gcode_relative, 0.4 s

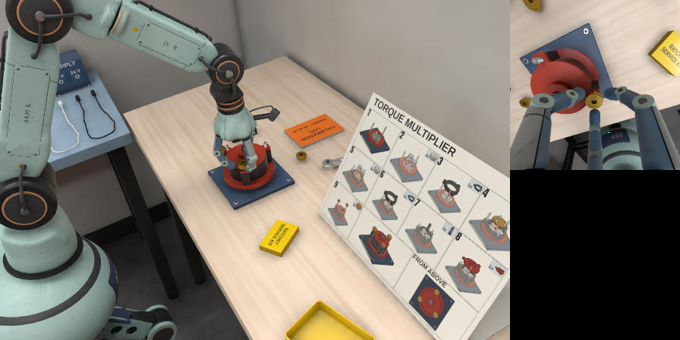R 419 -44 102, 1 -1 -100, -79 -61 -1, 35, tips 0 -26 146, 22 13 147, -22 13 146. Base. Camera 125 -910 791, 27 74 -62, 89 -44 -14

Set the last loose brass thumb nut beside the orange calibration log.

G91 G1 X0.2 Y0.9 Z-1.0 A0.4 B0.2 C-26.3 S25.8
M100 (thumb) 0.0 4.1 0.2
M100 (index) -4.7 -3.5 0.1
M100 (middle) 3.9 -2.3 0.2
